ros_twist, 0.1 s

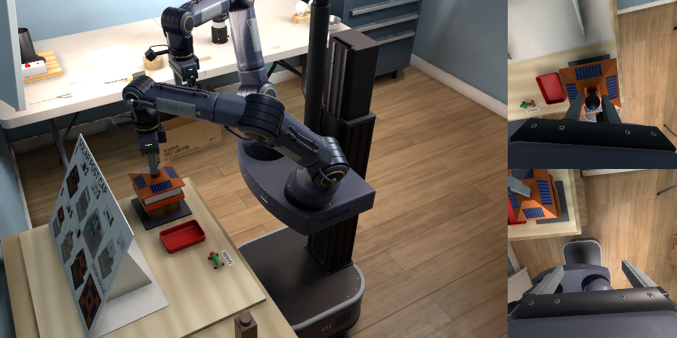R 329 -147 265, 0 0 -100, 0 -100 0, 110. L 497 12 173, 0 0 -100, -27 -96 0, 34. Base. Camera 731 1054 978, -36 -69 -62, -88 47 -1

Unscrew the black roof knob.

right_twist: {linear: {x: 0.000, y: 0.000, z: 0.000}, angular: {x: 0.00, y: 0.00, z: 0.00}}
right_gripper: {position: 0.110}
left_twist: {linear: {x: -0.003, y: -0.001, z: -0.004}, angular: {x: 0.00, y: 0.01, z: -1.48}}
left_gripper: {position: 0.034}
cmd_vel: {linear: {x: 0.000, y: 0.000}, angular: {z: 0.00}}
